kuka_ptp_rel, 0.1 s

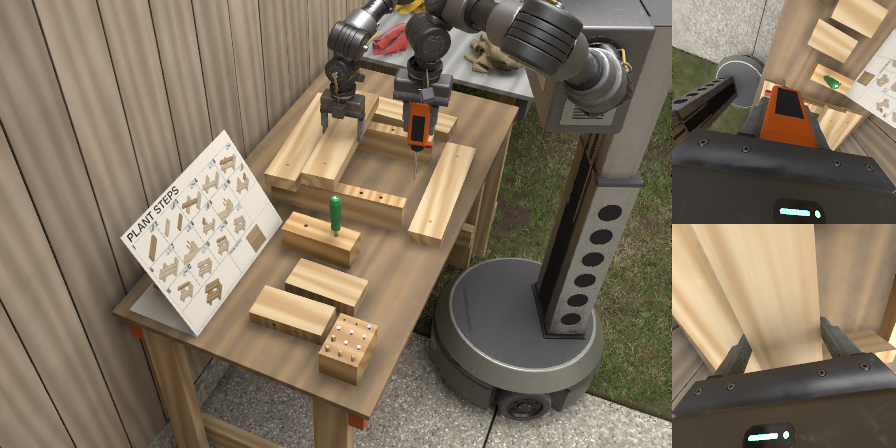R joints 90 1 -114 63 -68 11 82, 597 -69 156, 0 0 -100, -95 30 0, 89. L joints 142 39 -123 122 -72 34 63, 432 291 447, -1 0 -100, 97 -23 -1, 42. Torso joints 806. Base. Camera 573 1499 1338, 2 -72 -70, -100 -3 0

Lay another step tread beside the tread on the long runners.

R: PTP_REL {A1 -0.12, A2 0.02, A3 0.12, A4 -0.09, A5 -0.06, A6 -0.07, A7 0.42}
R: GRIP(72.7)
L: PTP_REL {A1 0.01, A2 -0.03, A3 0.04, A4 0.03, A5 0.00, A6 0.02, A7 0.07}
L: GRIP(25.8)
